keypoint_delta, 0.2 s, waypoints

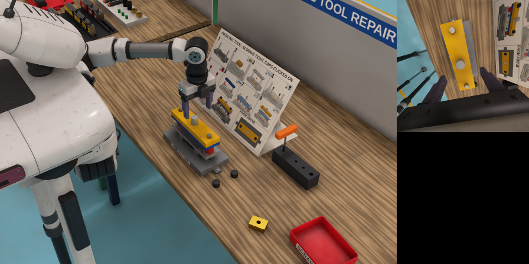R -9 952 1191, 1 100 0, 82 -1 57, 78. Base. Camera 1140, 0 66 75, 100 1 0

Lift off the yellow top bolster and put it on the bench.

R490526510499500500499500500 B500500500
